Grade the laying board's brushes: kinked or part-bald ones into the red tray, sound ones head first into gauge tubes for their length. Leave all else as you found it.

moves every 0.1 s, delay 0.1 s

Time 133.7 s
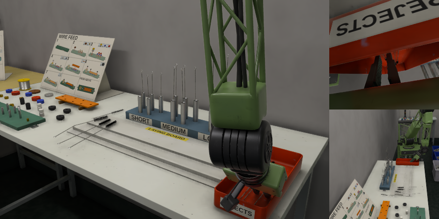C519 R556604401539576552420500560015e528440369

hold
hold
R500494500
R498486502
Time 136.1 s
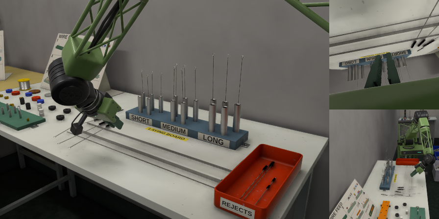C519 R462589466536572559414501551014e518461396

R454515530
R461514526501498500500
R473512518
R484510510
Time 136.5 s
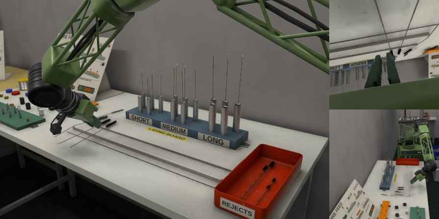C519 R444594479535571561413501549014e508479403

R493505504502499501500
R497503502
R500501500500499500500
R500501500
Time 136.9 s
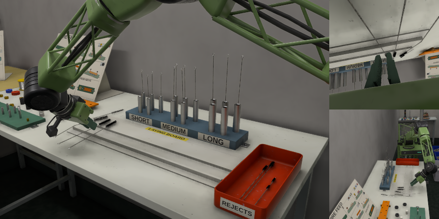C519 R441596481534571562413500549014e506484404

hold
R500502500
R501507500500499500500
R501512499500498500500
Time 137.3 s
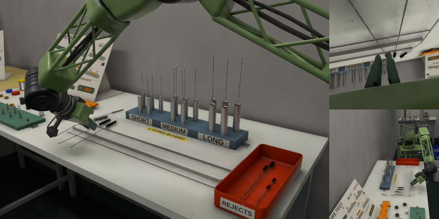C519 R441596481534571562412500548014e506484404

R501515499500498500500
R501515500
R501511500500499500500
R500505500500499500486
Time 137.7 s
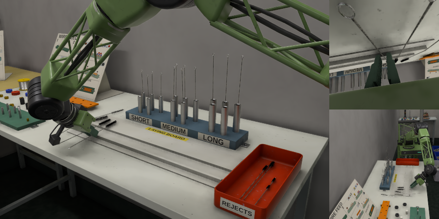C519 R442603481533571563411500546014e505486405

R500501500
hold
hold
hold
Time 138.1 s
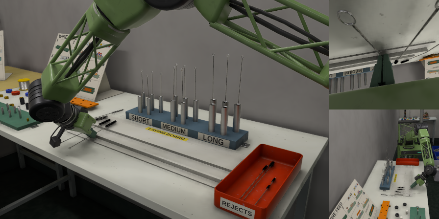C519 R442603481532571563411500545001e505487405

hold
R500499500
R502494500
R505488499501502501500
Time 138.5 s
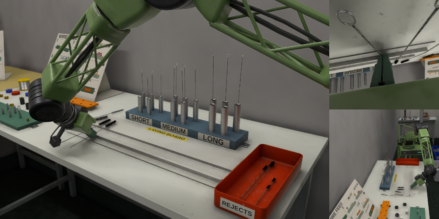C519 R442603481532571563411500545000e505486405

R514478498503506505500
R524472496506511510500
R533467496509518515500
R538468495511523519500
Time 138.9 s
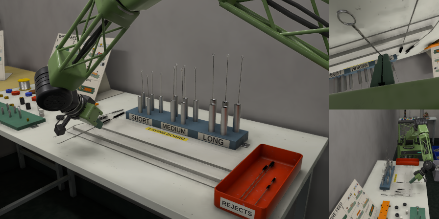C519 R450593479532570564418487555000e510477403

R539470495512525521500
R538472495513526522500
R538475495513527522500
R539476495513527522500
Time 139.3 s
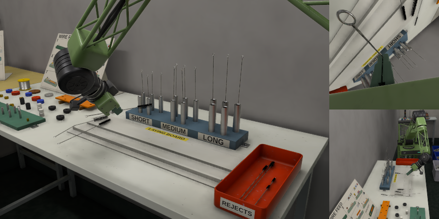C519 R467580477534568565453453574000e520460401

R539475495513527523500
R539476496514527523500
R540476496514527523500
R541477496513528523500
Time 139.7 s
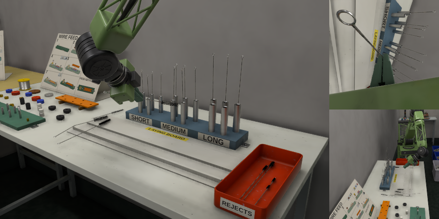C519 R484569474537566565504429570000e532447398

R543476495514529524500
R543477495514529524500
R543477495514529524500
R544477497514529524500
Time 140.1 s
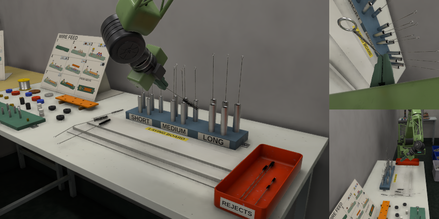C519 R502559472540567563556428541000e545434396

R545478497515529524500
R546478497515530525500
R546479498515530526500
R547479499515530526500
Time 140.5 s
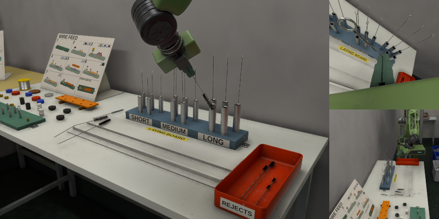C519 R522549470543568560587451493000e560422393

R545481501514529524500
R542485504513527522500
R534490506511522519500
R523495506508515513500
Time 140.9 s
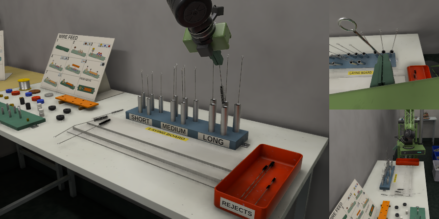C519 R541542471543570557586489450000e577413391

R512499505504508507500
R503501503502503502500
hold
R500500500
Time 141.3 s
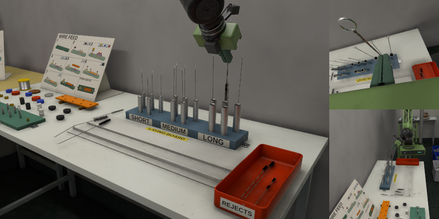C519 R546541472542571557580500440000e582411391

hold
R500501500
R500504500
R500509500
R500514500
